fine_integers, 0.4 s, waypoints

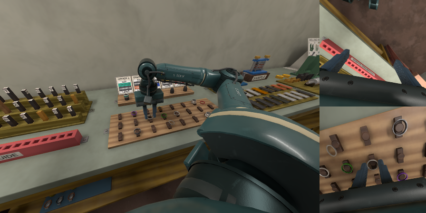R 376 -314 18, 0 0 -100, 51 86 0, 28. L 427 196 207, 0 0 -100, 0 100 0, 110. Base. Head -48 35. Camera 89 -65 332, 55 -60 -57, -74 -67 0
37627,-31411,1807,8255,30264,0,2761,42725,19598,20706,-27,31410,-4,11000,0,0,0,-8300,6113

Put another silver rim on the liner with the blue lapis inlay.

42374,-38399,6039,8256,30259,18,2528,42725,19600,20707,-31,31407,-2,11000,-17,-13,-1,-8290,6113
